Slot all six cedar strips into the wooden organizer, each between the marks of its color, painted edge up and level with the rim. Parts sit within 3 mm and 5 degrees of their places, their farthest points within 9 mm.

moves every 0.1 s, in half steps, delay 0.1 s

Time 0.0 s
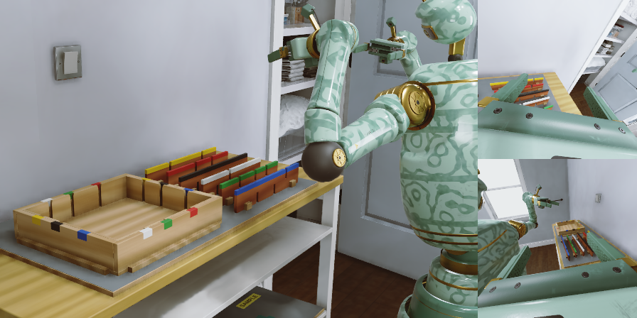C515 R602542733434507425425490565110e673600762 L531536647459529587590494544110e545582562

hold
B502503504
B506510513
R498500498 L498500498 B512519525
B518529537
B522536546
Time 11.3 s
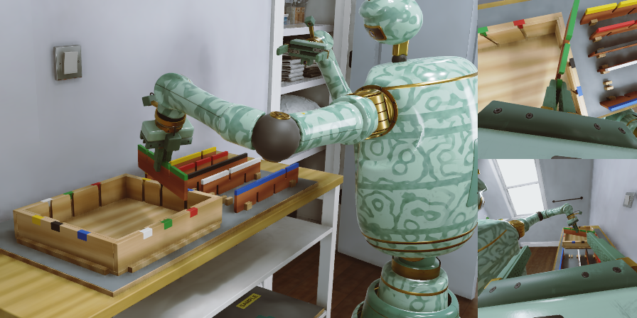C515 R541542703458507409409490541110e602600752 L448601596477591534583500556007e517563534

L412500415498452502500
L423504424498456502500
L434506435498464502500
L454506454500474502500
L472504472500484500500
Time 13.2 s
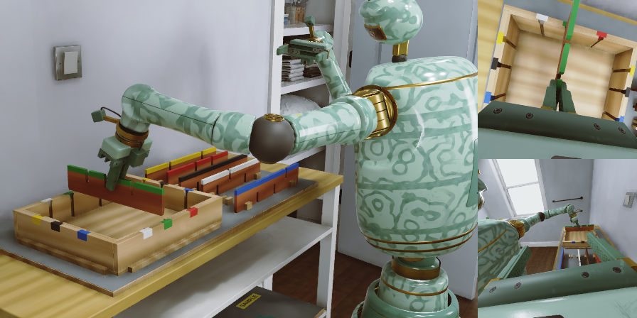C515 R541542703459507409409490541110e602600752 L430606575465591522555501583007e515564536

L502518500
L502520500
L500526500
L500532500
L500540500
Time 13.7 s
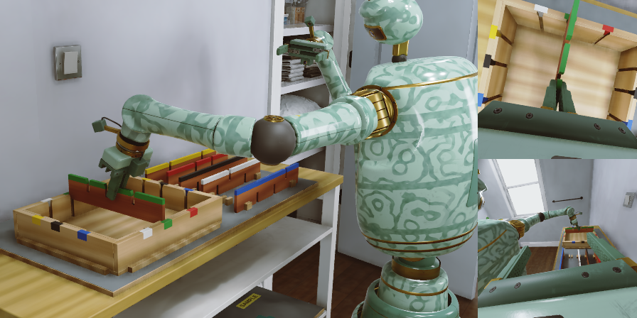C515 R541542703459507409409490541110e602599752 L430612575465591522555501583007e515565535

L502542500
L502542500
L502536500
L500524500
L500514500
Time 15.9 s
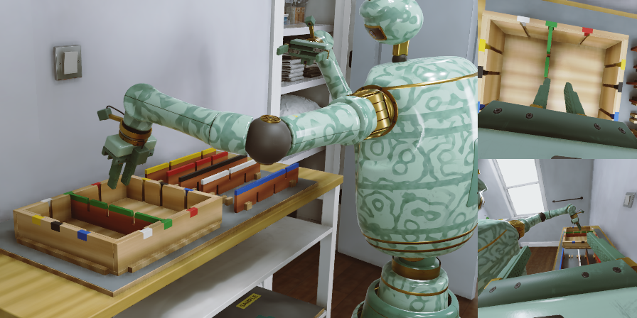C515 R541542703459507409409490541110e602599751 L432604588470592526569502573028e512566539

L528490620498550498500
L529496622498550498500
L531500622498550498500
L530500620498550498500
L528498620498550498500
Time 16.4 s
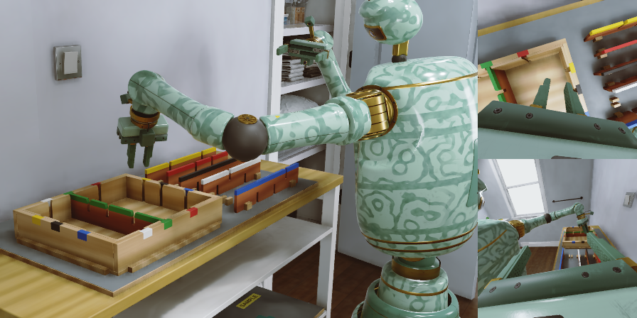C515 R541542703459507409409490541110e602599752 L439603619486593534594501535028e501568555

L528498620498550500500
L528498620498550500500
L530498618498550500500
L528498618498550500500
L528498618498550500500
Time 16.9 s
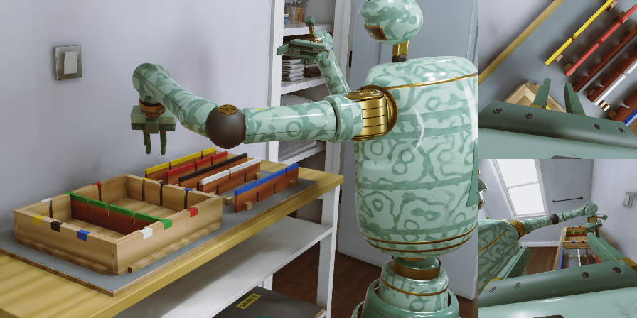C515 R541542703458507409409490541110e602599752 L446603651503594535600501490028e493567580

L528500618498550500500
L528502614498550500500
L525510602498544502500
L519516587498536502500
L513516561500526502500
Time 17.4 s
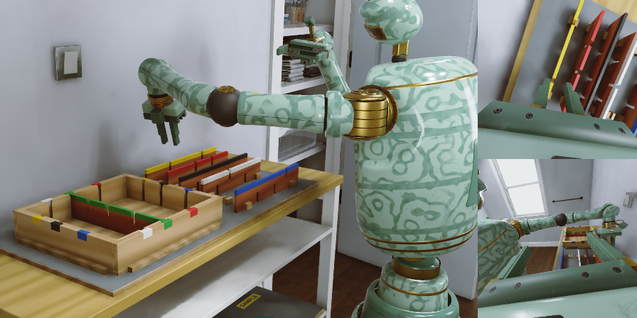C515 R541542704458507409409490541110e602599752 L452605679516595528587500451028e494562612

L507508538500516502500
L503504514
hold
hold
L500500500500500500500
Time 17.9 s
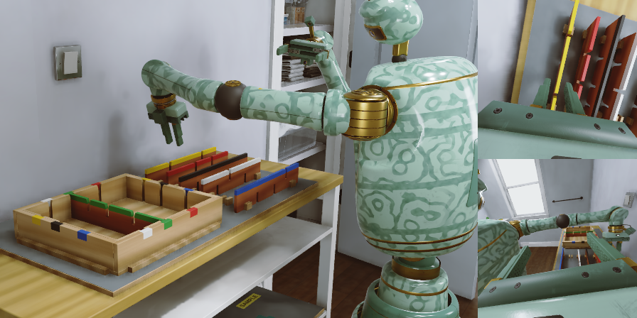C515 R541542703459507409409490541110e602599752 L454607684517595527584500445028e497561619

hold
hold
hold
L506506499
L512518501
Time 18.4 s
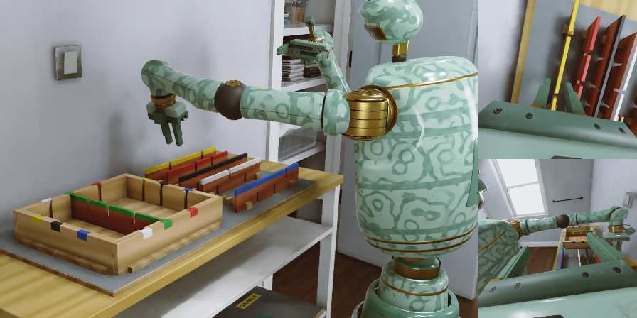C515 R541542703459507409409490541110e602599752 L454607684517595527583500445028e497561619

L516536505
L517548509502502500500
L517554515
L515552517
L511542515
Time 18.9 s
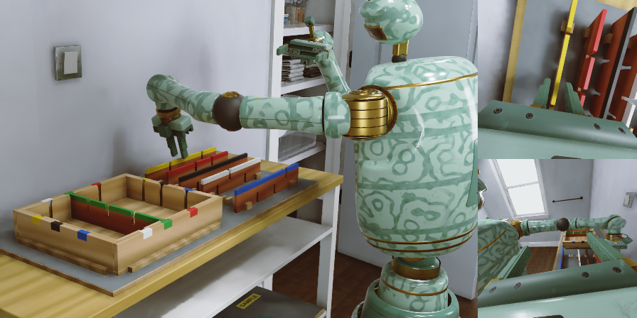C515 R541542703459507409409490541110e602599752 L458619687518594527583500444028e496569618

L507534509
L502522504
L502514500
hold
hold
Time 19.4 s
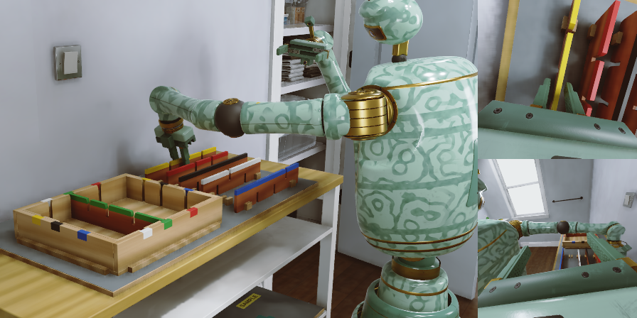C515 R541542703459507409409490541110e602599752 L459625688518594527583501444028e497572619

hold
L500498498500500500472
hold
hold
hold
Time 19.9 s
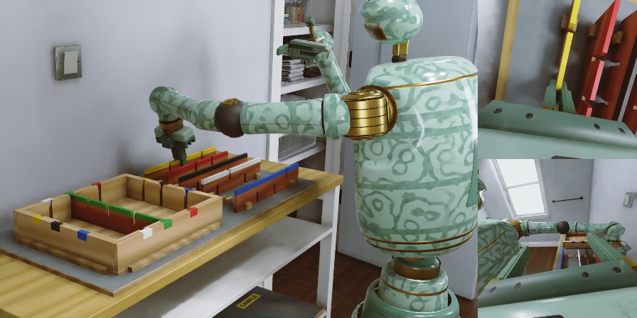C515 R541542703459507409409490541110e602600752 L459625688518594527583500444007e497572619

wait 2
L502488500
L502472500
L500446500
L502426498500498500500
L501416492500494500500
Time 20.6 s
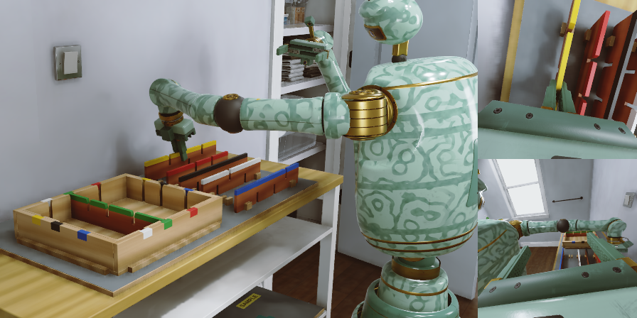C515 R541542704459507409409490541110e602599752 L458615688518594528583501445007e496567618

L500420482500488500500
L497438462500472500500
L493462438500452498500
L489482417500434498500e480526387
L488494407500424500500e490532380
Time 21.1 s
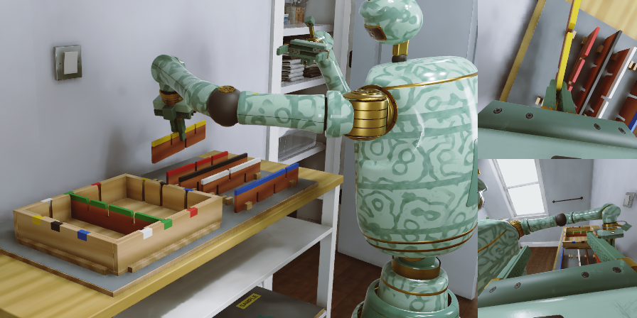C515 R541542703459507409409490541110e602600751 L457602676508594532597501475007e492564600

L486498403500420500500
L484500403500420500500
L480500403500420498500
L478500406500420498500
L474500408500420500500
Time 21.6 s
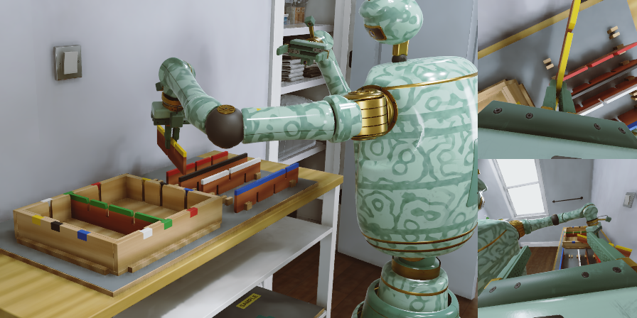C515 R541542703459507409409490541110e602600752 L452602651485594529589501545007e494568574

L470500410500420500500
L466500411500420500500
L464500413500420500500
L461498415500418500500
L459498417500418500500
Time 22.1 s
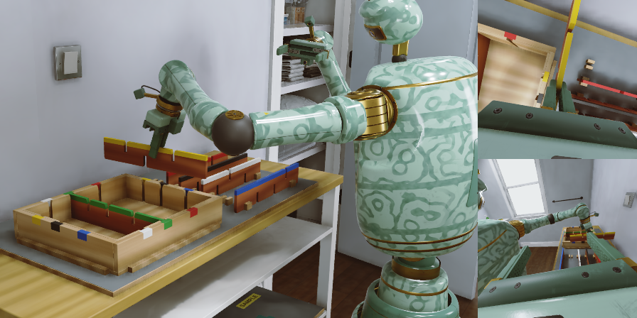C515 R541542703459507409409490541110e602600752 L443602628469594512537500593007e498568562

L455498420500420500500
L453500422498420500500e498484502
L449500424498420500500e495468508
L448498426498420500500e493460517
L446496428500420502500e490462527
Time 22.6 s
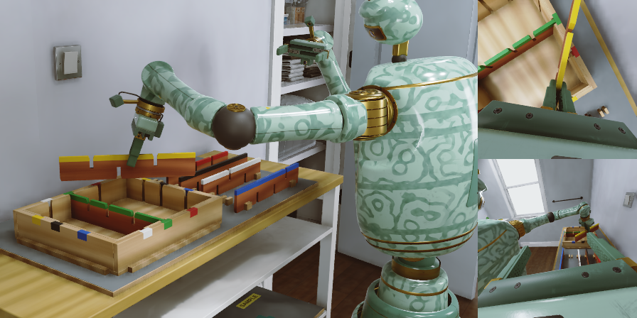C515 R541542703458507409409490541110e602600752 L431602607469594488466501594007e497562563

L448498432500422502500e487464537
L453502440498430500500e484472550
L458502451498440500500e485480556
L469502469498458502500e490488545
L482500479500476502500e494492529
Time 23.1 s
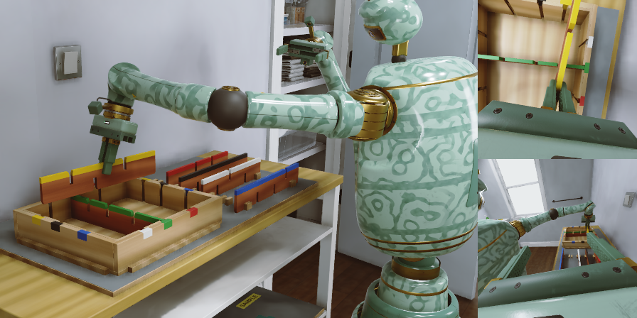C515 R541542704458507409409490541110e602599752 L419603593481594472420501559007e494556574

L493500491500490500500
L498498498500496500500
L500498502
hold
hold
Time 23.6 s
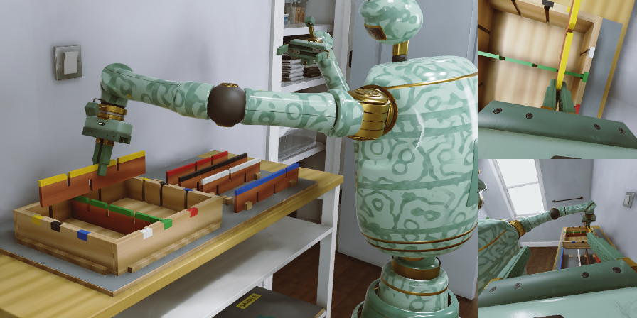C515 R541542703459507409409490541110e602599751 L418603591482594471417501555007e493556576

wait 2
L500506500
L498512500
L498518502502502500500
L500520502
L502522500
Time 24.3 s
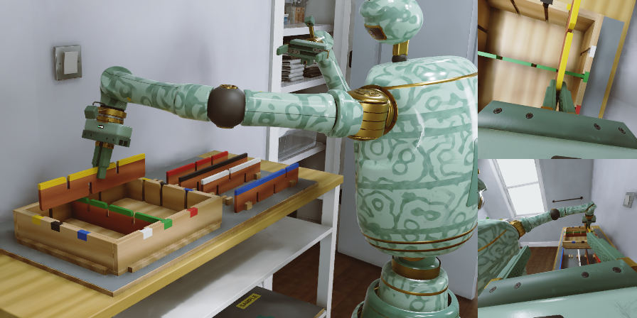C515 R541542703459507409409490541110e602599751 L418606592482594472417501556007e493558576

L502522498
L500526500
L502532500
L502542500
L500546500
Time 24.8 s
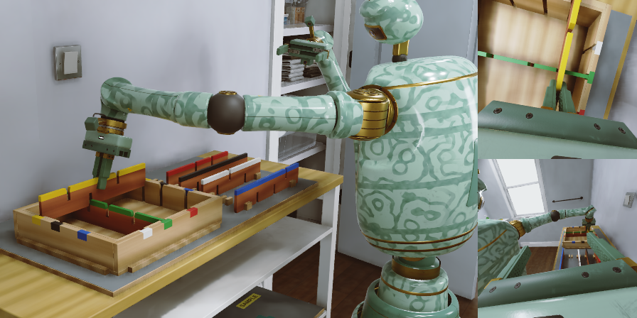C515 R542542703459507409409490541110e602599751 L418613592482594472417501556007e493561576

L500544500
L502538500
L502526500
L500516500
L500508500
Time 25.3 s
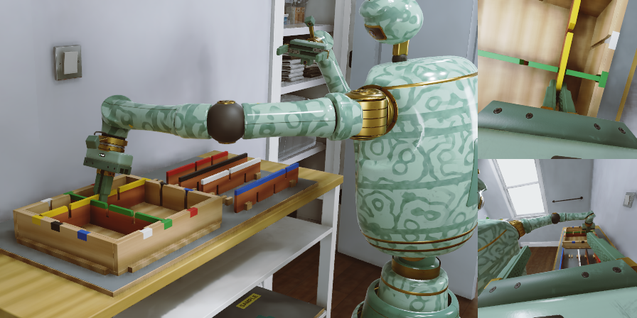C515 R541542703459507409409490541110e602599751 L418623592482594472417501556007e493565576

hold
hold
hold
hold
L500504500500500500521
hold
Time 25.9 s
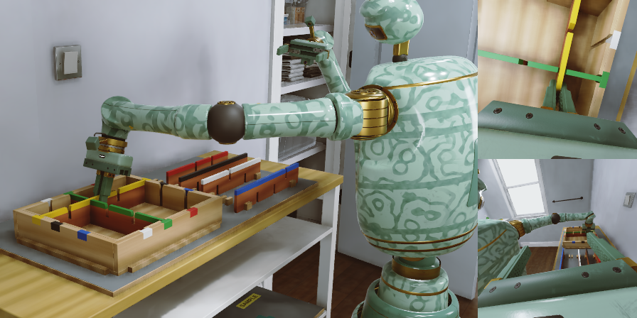C515 R542542703459507409409490541110e602599751 L418623592482594472417501556022e493566576

L500500500
L502492498
L502482498
L502470500
L504448504
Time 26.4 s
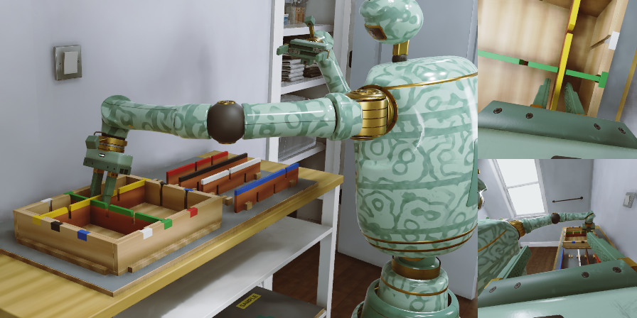C515 R541542703459507409409490541110e602599751 L418620592482594472417501556028e493564576

L507428509
L520424526
L534434549
L550456574
L562476591
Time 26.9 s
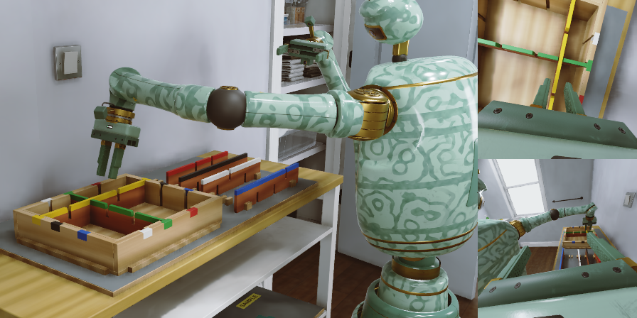C515 R541542703459507409409490541110e602599751 L424604602481594472417500556028e494556575

L569492600
L569498602e495484535
L569500602500498498500
L569500604
L567500605
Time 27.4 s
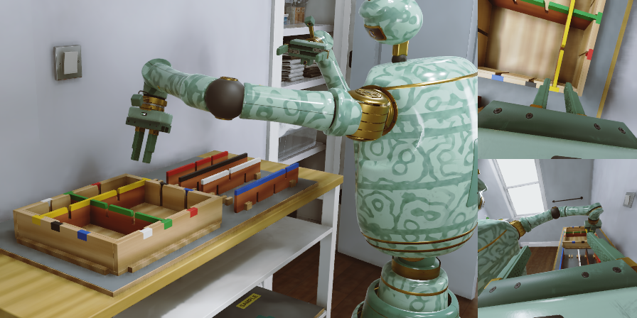C515 R541542703459507409409490541110e602599752 L441603629482594472417501555028e492553584

L567500603500500500500
L569500600e502486570
L569500600
L567500601
L565504599
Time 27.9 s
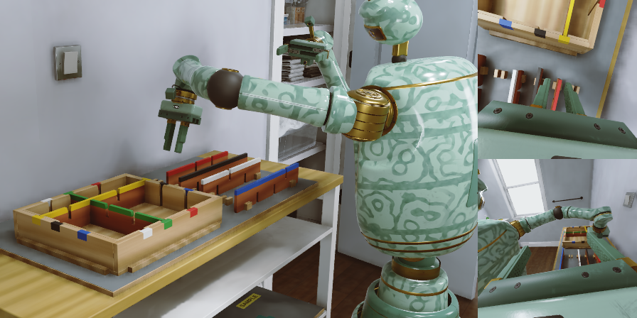C515 R541542703459507409409490541110e602600752 L458603656482594472417500555028e493551603

L558512589
L549516576
L535516553
L523512532
L511506513
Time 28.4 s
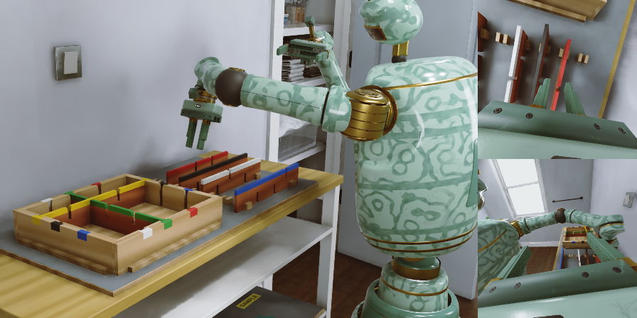C515 R541542704459507409409490541110e602600752 L469607673482594472417501555028e497553618

hold
hold
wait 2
L498506504
L497516510
L500534518
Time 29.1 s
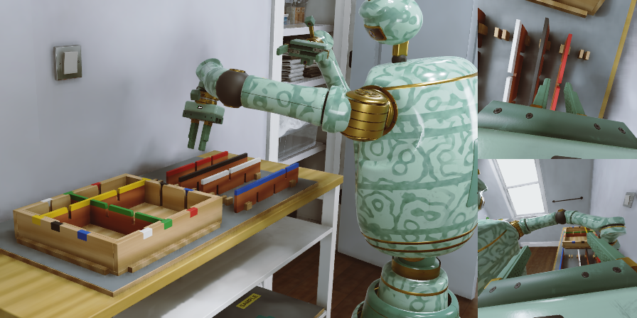C515 R542542703459507409409490541110e602600752 L469609675482594472417501555028e497554620

L504548524
L508552523502500500500
L512548521
L511540513
L507532509
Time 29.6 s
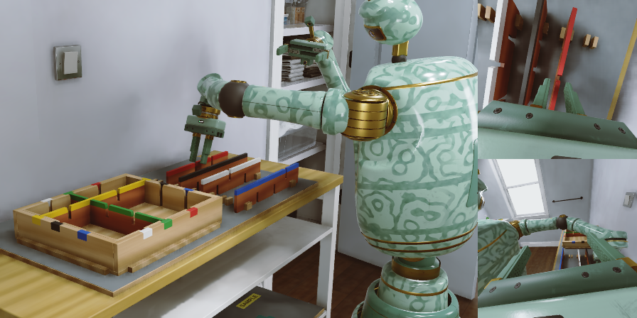C515 R541542703459507409409490541110e602600752 L471621680482594472417501555028e499562625

L502522504
L502514500
hold
hold
hold
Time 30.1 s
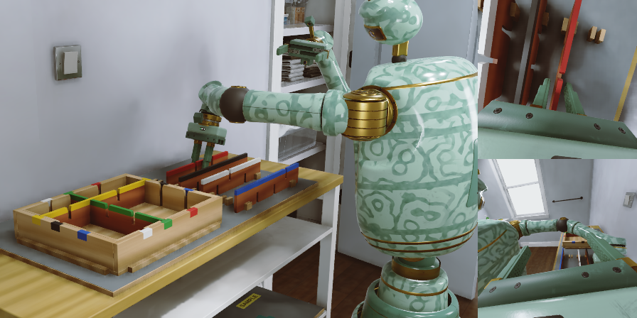C515 R541542703459507409409490541110e602600752 L471625680482594473417500555028e499564626

L500498500500500500472
hold
hold
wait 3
L502486500
L502472500
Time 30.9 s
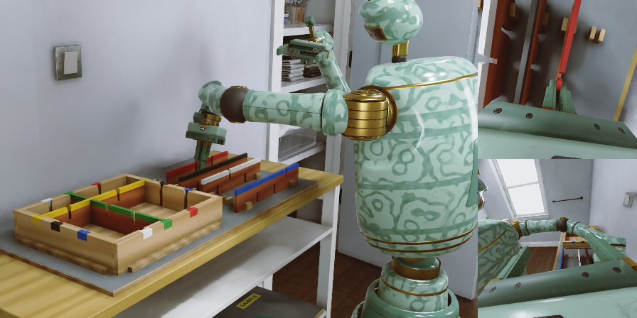C515 R541542703459507409409490541110e602600752 L471625680482594472417501555007e499564626

L502446498
L502428496
L499416492500502500500
L494420482498508500500
L486438459498520500500
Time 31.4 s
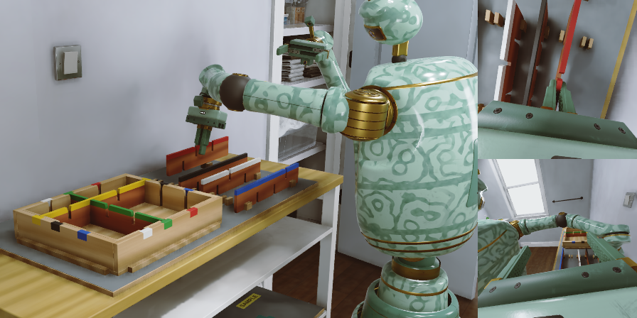C515 R542542704459507409409490541110e602600752 L471608680482595473418500557007e499552624

L478460434500534500500
L468482410500546498500
L463494397500552498500
L463500393498554500500
L465500393498554500500
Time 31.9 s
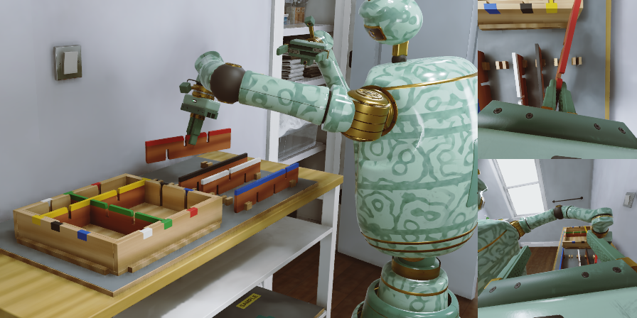C515 R541542703459507409409490541110e602600752 L464601660473595481444500583007e493548595

L465500393500554500500
L463498395500556498500
L463498395500556500500
L465498397500554500500
L465498397500554500500
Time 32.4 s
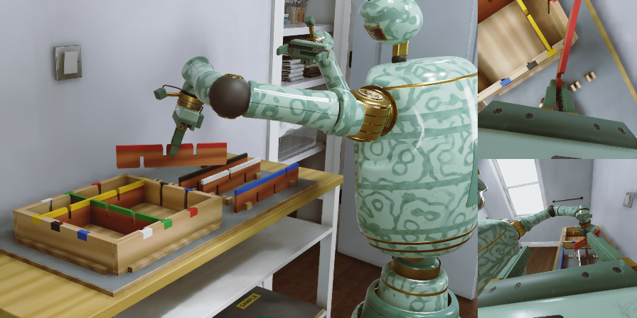C515 R541542703459507409409490541110e602600752 L454601632467594497490500600007e498552563

L465498397498556500500
L467500394498556500500
L467502398500554500500
L470506408500548500500
L475510424500540500500
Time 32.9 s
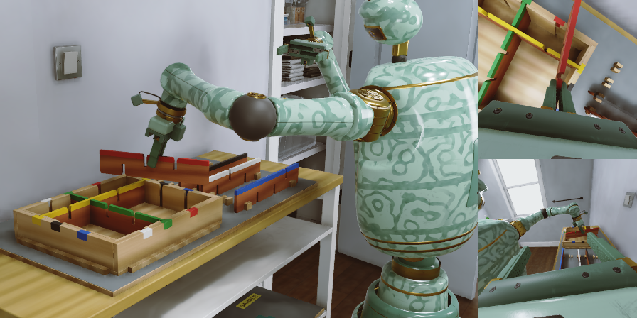C515 R541542703459507409409490541110e602600752 L445602605469594512538501592007e510557542

L483510445500528500500
L491506467500518502500
L497502484500510502500
hold
hold
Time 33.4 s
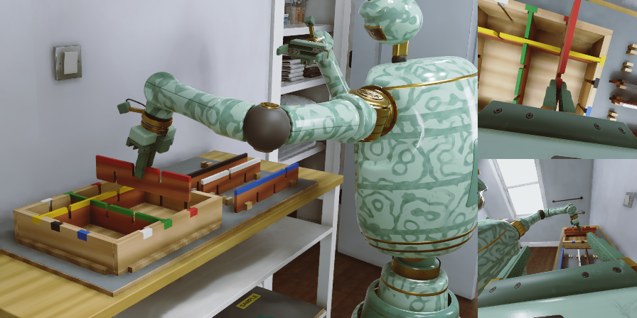C515 R541542703459507409409490541110e602600752 L442604594472594518555501583007e513559538

hold
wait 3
L502504500
L502510500500500498500
L502514500
L500516500
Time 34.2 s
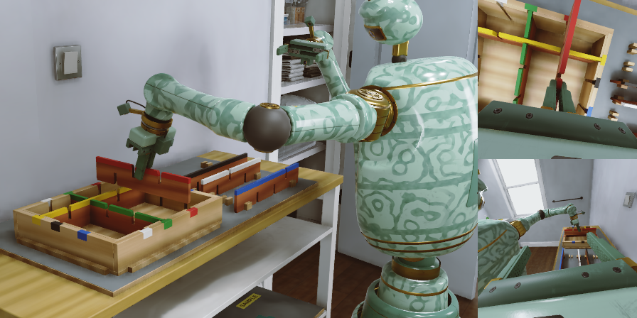C515 R541542703459507409409490541110e602600752 L442605594472594518555501583007e513559538

L502518500
L502520500
L502526500
L500534500
L502542500
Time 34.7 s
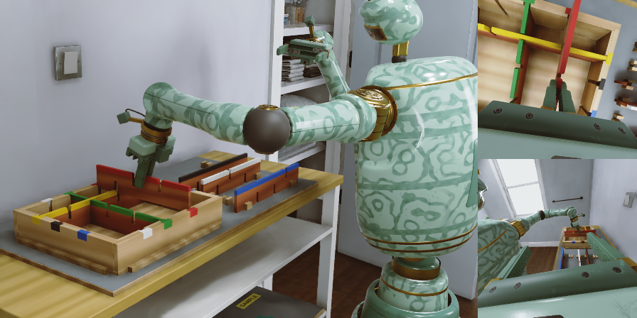C515 R542542703459507409409490541110e602600752 L442611594472594518555501583007e513561538

L502548500
L500546500
L502540500
L502530500
L502520500
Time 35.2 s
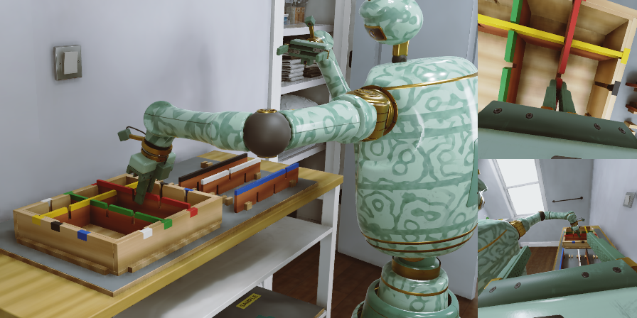C515 R542542703459507409409490541110e602600752 L442621594471594518555501583007e513562538

hold
hold
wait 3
L500504500500500500521
hold
L500500500
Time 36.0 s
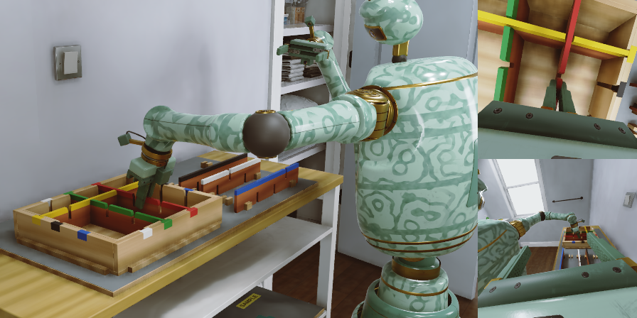C515 R542542703459507409409490541110e602600752 L442623594472594518556501583028e513563538

L502492500
L502482500
L502470500
L502448500500502500500
L510428503500508500500
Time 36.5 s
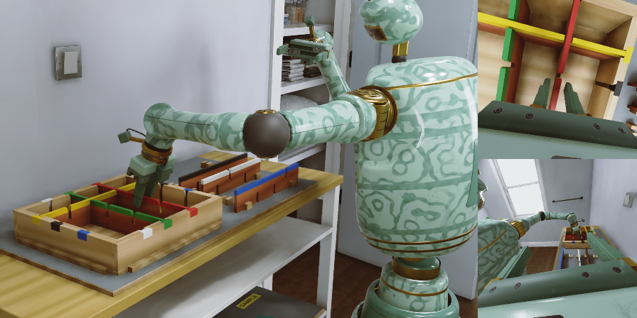C515 R541542703459507409409490541110e602600752 L442619594472594518556501583028e513562538

L531424515500522500500
L553436530498538500500
L578458542498556500500
L597480550500570500500
L607494553500578498500
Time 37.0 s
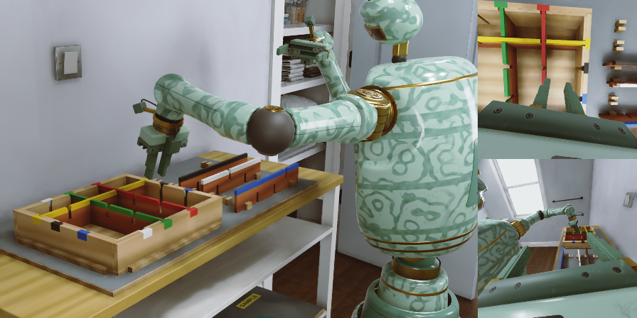C515 R541542703459507409409490541110e602600752 L455603601478594525579502561028e516560535

L609498555500580498500
L609500555502580498500
L611502553502580498500
L611502551500580498500
L609506551500578498500e480490520
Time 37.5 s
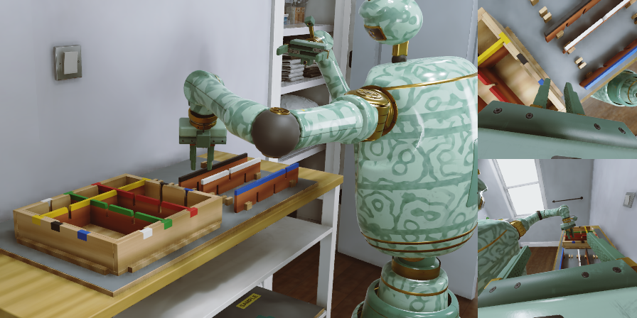C515 R541542703459507409409490541110e602600752 L482603615500594533600502496028e516560535

L596510544502570498500e478486520
L581514537502558498500
L558516525500542498500
L537512515500526498500
L519506506500512498500
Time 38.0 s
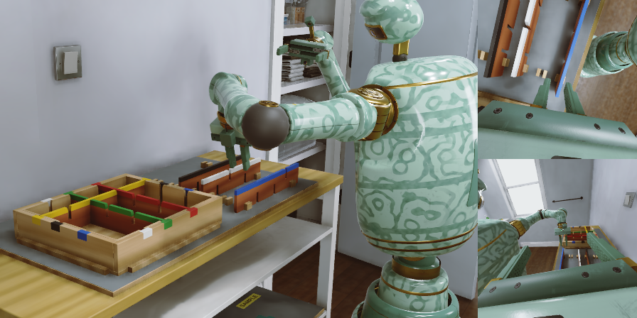C515 R541542703459507409409490541110e602599751 L502606625516594528585501447028e511558540

hold
hold
L500500500502500500500
hold
hold
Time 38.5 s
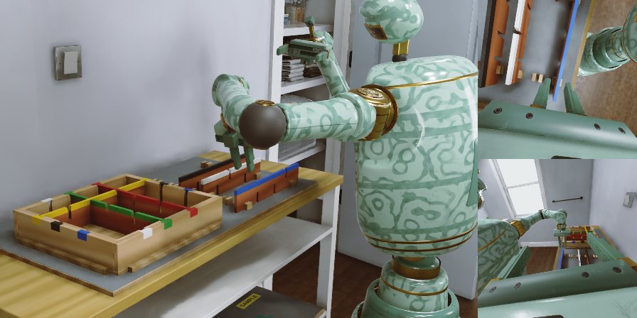C515 R541542703459507409409490541110e602599751 L503607626518594529583501445028e511559540

L513506509
L524518522
L542534545
L554546566
L559550577e450500575
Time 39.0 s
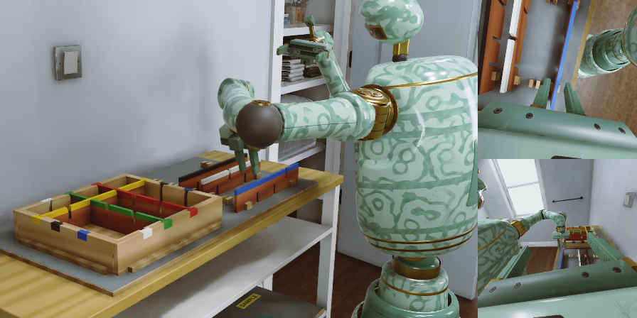C515 R542542703459507409409490541110e602599751 L510612632518594528583501445028e506559547

L555550576
L541542559
L527532540
L514520519
L504512506
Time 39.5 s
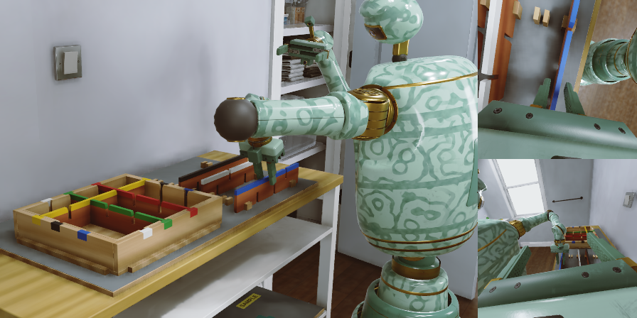C515 R541542703459507409409490541110e602599751 L520623648518594528583501445028e497561562

L500506500
hold
hold
L502498500500500500472
hold
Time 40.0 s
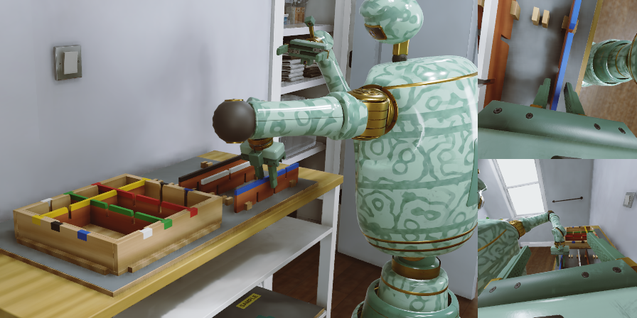C515 R541542703459507409409490541110e602599751 L520624648518594529583501445027e497562562

hold
hold
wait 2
L500488500
L500472498
L502448498
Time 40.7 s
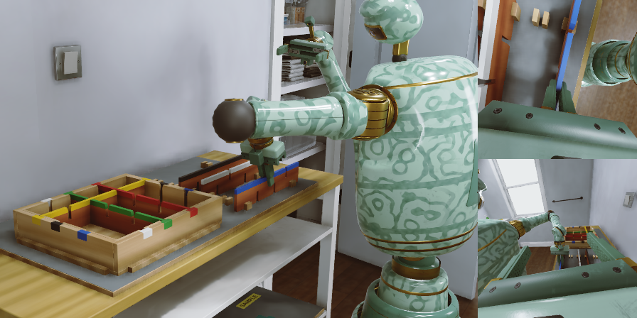C515 R541542703459507409409490541110e602599751 L520621648518594529583501445007e498561562

L502428498
L496418496500496500500
L485420493500488500500
L464438483500470500500
L441460471500452500500
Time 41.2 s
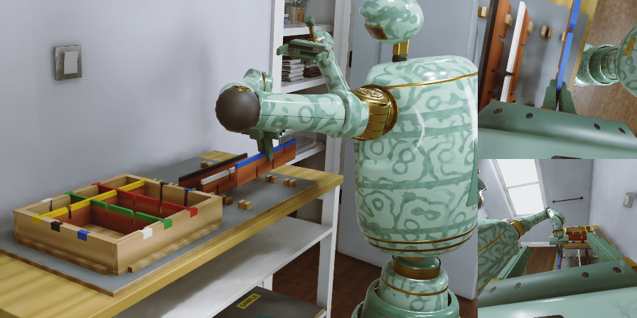C515 R542542704459507409409490541110e602599751 L517603646515594531589501454007e500554558

L420482461500436500500
L410494454500424500500
L405500450500420500500
L407500446500420502500
L409500444498420502500
